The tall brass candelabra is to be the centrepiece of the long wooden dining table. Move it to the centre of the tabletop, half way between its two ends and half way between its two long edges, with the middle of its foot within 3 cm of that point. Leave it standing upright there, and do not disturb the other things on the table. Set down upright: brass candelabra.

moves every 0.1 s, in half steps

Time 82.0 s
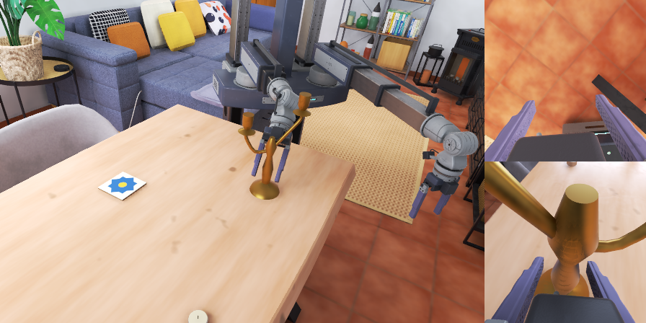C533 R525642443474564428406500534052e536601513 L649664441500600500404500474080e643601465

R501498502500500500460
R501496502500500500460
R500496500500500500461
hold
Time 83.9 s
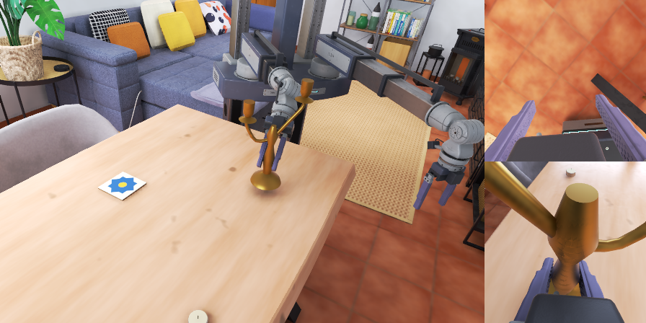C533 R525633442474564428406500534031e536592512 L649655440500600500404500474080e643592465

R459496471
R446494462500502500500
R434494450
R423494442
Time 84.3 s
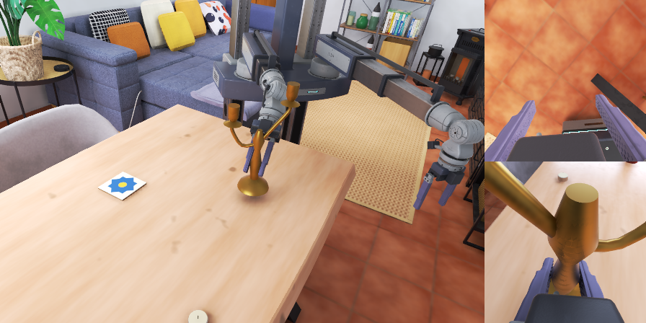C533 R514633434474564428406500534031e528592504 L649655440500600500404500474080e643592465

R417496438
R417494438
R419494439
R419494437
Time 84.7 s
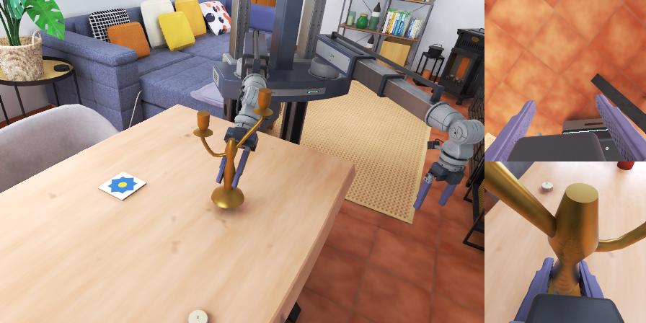C533 R496633420474564428406500534031e513592490 L649655440500600500404500474080e643592465

R417494438
R418494440
R419492439
R419494439
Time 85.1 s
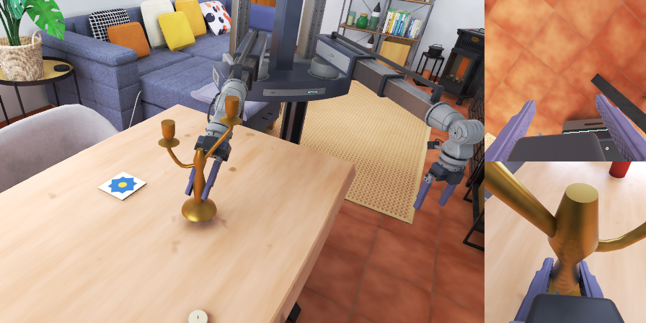C533 R478633406474564428406500534031e499592476 L649655440500600500404500474080e643592465

R420494441
R419494439
R419492439
R417492438
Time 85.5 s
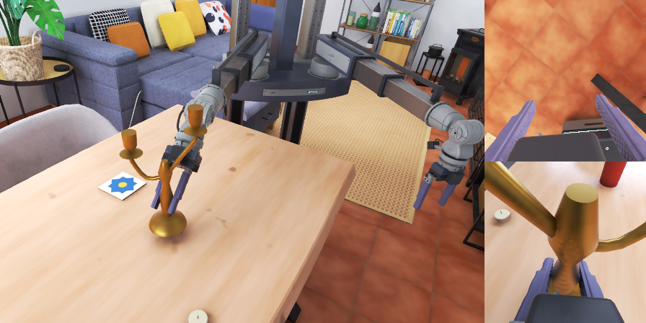C533 R461633392474564428406500534031e483592462 L649655440500600500404500474080e643592465

R417492438
R419492439
R420492441
R423492442
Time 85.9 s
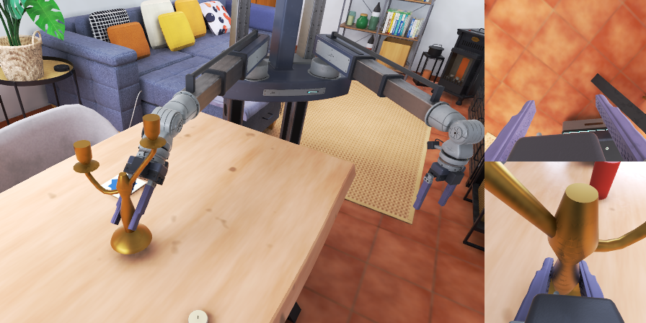C533 R443633379474564428406500534031e468592448 L649655440500600500404500474080e643592465

R428492448
R441492455
R453492467
R466492476
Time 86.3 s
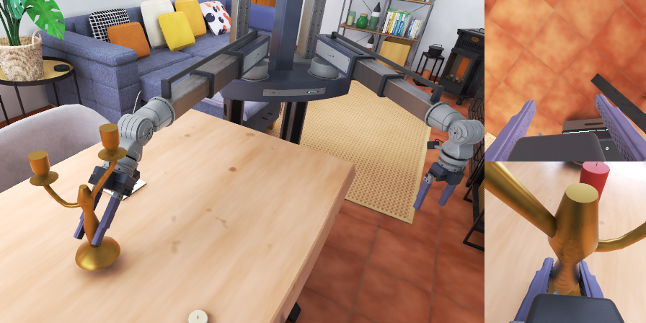C533 R429633368474564428406500534031e455592437 L649655440500600500404500474080e643592465

R477492484
R484492490
R492492497
hold
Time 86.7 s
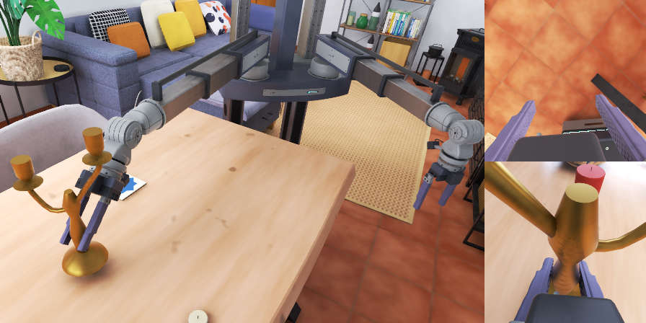C533 R425633365474564428406500534031e451592434 L649655440500600500404500474080e643592465

R502492504
R502492504
hold
R503502505e502512504 L501508502e500512500
R503518505e502528504 L501524502e500528500
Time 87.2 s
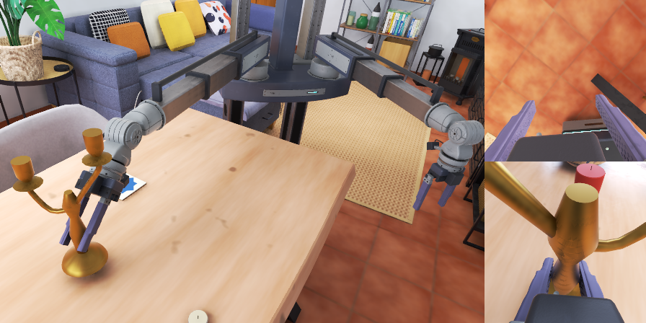C533 R425634365474564428406500534031e451593434 L649657440500600500404500474080e643593465

R502534504e501540502 L501538502e500540500
R502536504e501542502 L502540504e500542500
R502524504e501532502 L502530504e500532500
Re500516500
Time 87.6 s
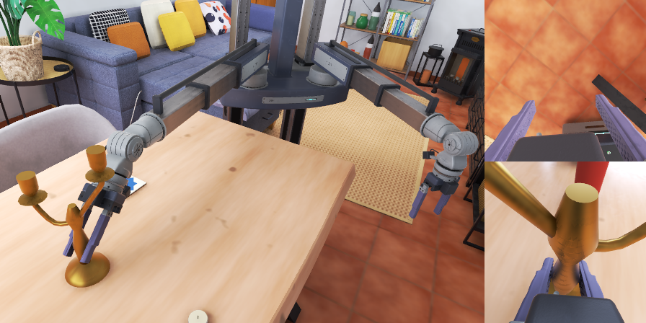C533 R425642365474564428406500534031e451601434 L649664440500600500403500474080e643601465

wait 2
R502494504
hold
R501498502500500500526
hold
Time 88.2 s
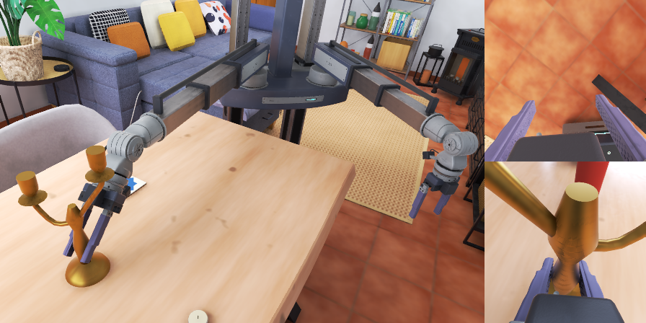C533 R425642365474564428406500534031e451601433 L649664440500600500404500474080e643601465

hold
hold
hold
hold
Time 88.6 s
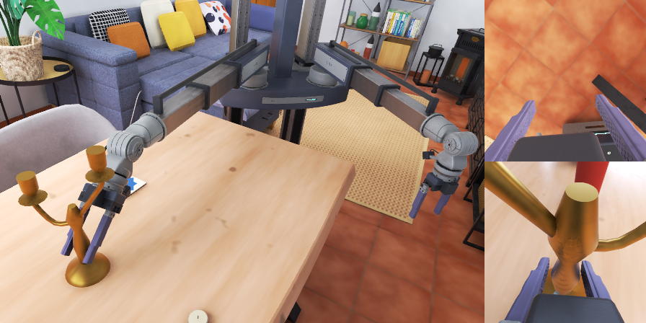C533 R425642365474564428406500534046e451601433 L649664441500600500404500474080e643601465

hold
hold
R502496508500500500523
R509496522
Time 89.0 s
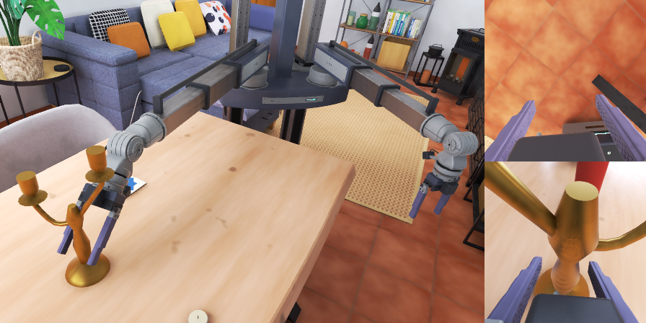C533 R425642365474564428406500534066e451601434 L649664441500600500404500474080e643601465

R517496545
R527496574
R534496597
R537496604
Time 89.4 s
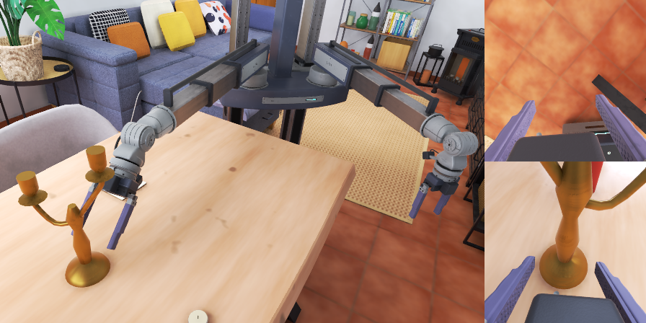C533 R430642379474564428406500534080e456601448 L649664441500600500404500474080e643601465

R537496600
R532498585
R522498560
R511498532
